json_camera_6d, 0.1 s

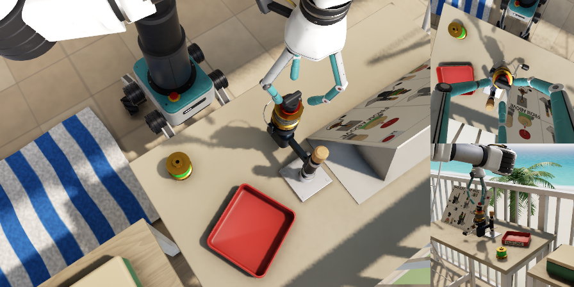R 142 -93 625, 4 37 93, 89 -43 14, 51, tips 0 -32 199, 28 16 200, -28 16 200. Camera 796, -4 -37 -93
{"arm": {"position": [0.142, -0.093, 0.625], "rotation": [-0.452, -0.821, 0.349, 0.891, -0.433, 0.135], "gripper": 0.051, "thumb": [0.000, -0.032, 0.199], "index": [0.028, 0.016, 0.200], "middle": [-0.028, 0.016, 0.200]}}

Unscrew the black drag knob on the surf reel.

{"arm": {"position": [0.143, -0.084, 0.653], "rotation": [-0.162, -0.914, 0.372, 0.986, -0.166, 0.023], "gripper": 0.051, "thumb": [0.000, -0.032, 0.199], "index": [0.028, 0.016, 0.199], "middle": [-0.029, 0.016, 0.199]}}
